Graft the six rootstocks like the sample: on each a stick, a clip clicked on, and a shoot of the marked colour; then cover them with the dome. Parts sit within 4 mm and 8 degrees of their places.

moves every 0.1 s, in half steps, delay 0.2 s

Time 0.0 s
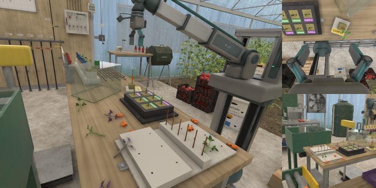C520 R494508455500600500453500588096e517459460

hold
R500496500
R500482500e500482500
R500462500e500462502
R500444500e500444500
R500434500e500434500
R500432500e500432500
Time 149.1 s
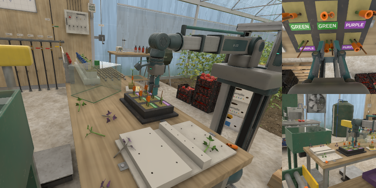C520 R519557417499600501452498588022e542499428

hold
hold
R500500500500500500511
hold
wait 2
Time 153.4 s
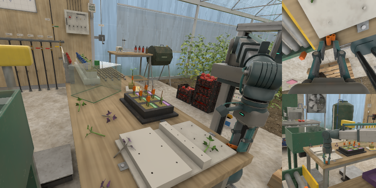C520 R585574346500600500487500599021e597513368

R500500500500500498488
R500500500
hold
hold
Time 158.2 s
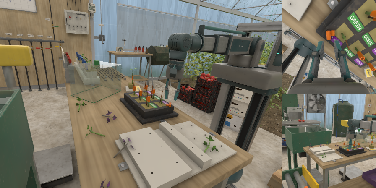C520 R539555403499600498403500523030e560498418

hold
hold
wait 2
R500516500500502500494
R500530500
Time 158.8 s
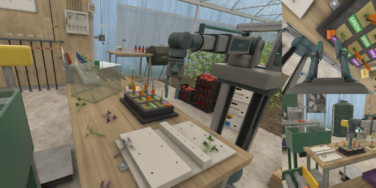C520 R539555403499600497402500521030e560498419

R500540500
R500538500
R500532498
R500524498
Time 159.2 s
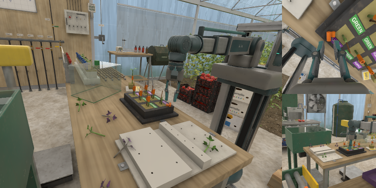C520 R539560403499600497402500521024e560502419

hold
R500506500
hold
R500500500500500500485
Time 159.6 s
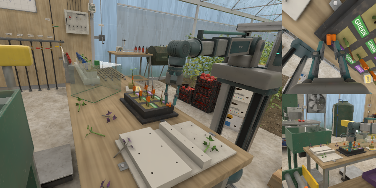C520 R539563403499600497402500521024e560504419

hold
R500500500
hold
hold
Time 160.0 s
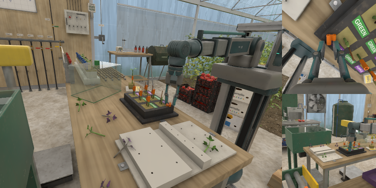C520 R539563403499600497402500521011e560504419

hold
R500500500500500500497
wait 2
R500482500507494507500
R500468498516486514500
R501462496533472528500
R503470494548462538500
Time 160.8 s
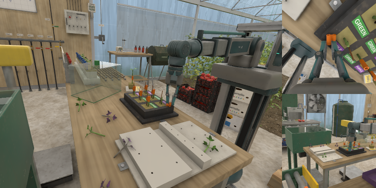C520 R539562403498600498402499521011e560504418

R503482494565450546500
R503492492576444550500
R503496490589444548500
R503496490595446544500
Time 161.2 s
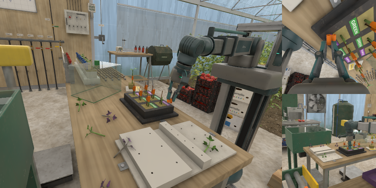C520 R539557402475594521403475495011e574504405

R503494488604450541500
R503494488606456538500
R506494487609464532500
R506496487605474527500
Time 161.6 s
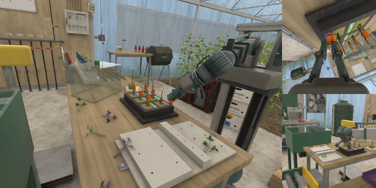C520 R540557401444564552419467452011e589519389

R505500489592482524500
R505506489574490519500
R503514492551494512500
R503520494531498508500
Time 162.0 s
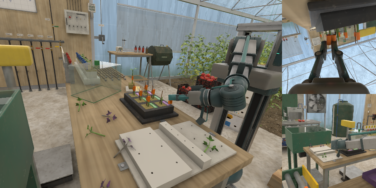C520 R540557399429525565430487429011e594535382

hold
R500510500
hold
hold
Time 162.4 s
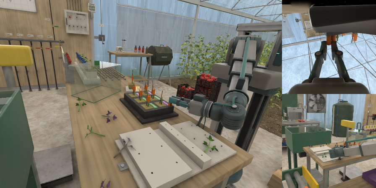C520 R541559398426505567433500426011e596548380

R500502502500500500522
hold
hold
hold
